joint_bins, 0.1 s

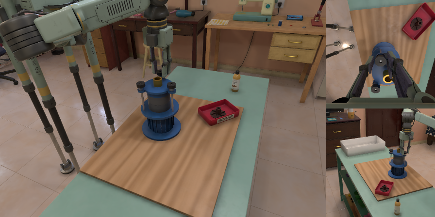R joints 47 102 -74 120 -71 97 -25, 608 102 231, 0 0 -100, 98 18 0, 34. Torso joints 567. Base. Camera 1096 -421 572, -56 59 -58, 76 65 -6

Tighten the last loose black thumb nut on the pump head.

128 128 128 128 128 128 128 0 128 128 128 128
